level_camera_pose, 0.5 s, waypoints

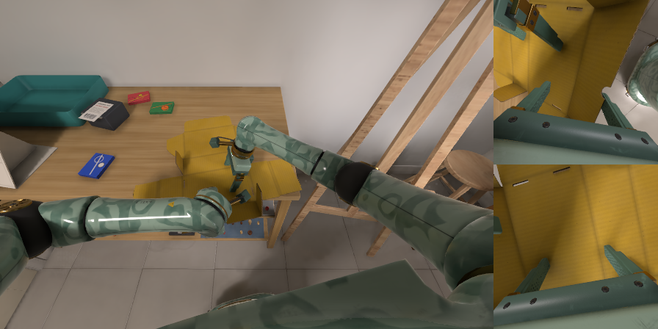R -58 569 387, -33 94 -7, -21 0 98, 103. L -97 541 243, -11 90 43, 20 44 -87, 92. Base. Head -13 53. Camera 586, 0 80 61, 100 0 0
R486642347467594493479500598103 L476635311489590543520544413092 B500500500 E500500

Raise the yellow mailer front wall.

R486645346467594493478500598104 L473629323496599512523513404090
